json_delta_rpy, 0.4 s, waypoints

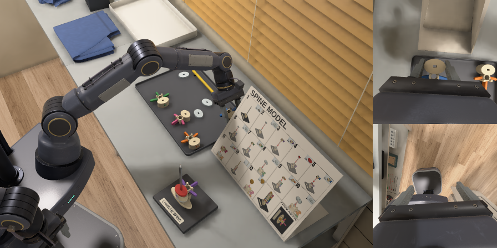R 370 -151 1043, 0 0 -100, 0 -100 0, 110. L 481 639 848, 45 -23 -86, -45 -89 0, 51. Base. Camera 866 -298 1981, -35 55 -76, 85 53 -1

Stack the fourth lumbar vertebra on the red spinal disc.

{"right": {"position": {"x": -0.1, "y": -0.3, "z": 0.0}, "rotation": {"roll": 0.1, "pitch": -0.1, "yaw": 0.0}}, "left": {"position": {"x": -53.3, "y": -110.4, "z": 84.0}, "rotation": {"roll": 0.2, "pitch": 0.1, "yaw": -13.1}, "grip": 0.41}}
